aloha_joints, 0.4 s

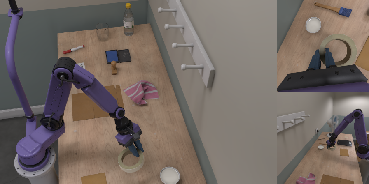R joints -42 58 15 133 -58 15 -88, 426 -48 108, 32 -31 -89, -79 -61 -7, 19. Camera 303 -748 1240, 12 67 -73, 98 -18 0
[-0.739, 1.006, 0.262, 2.321, -1.011, 0.259, -1.527, 0.20]

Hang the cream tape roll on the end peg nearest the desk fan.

[-0.919, 1.128, 0.053, 2.338, -1.333, 0.239, -1.304, 0.00]
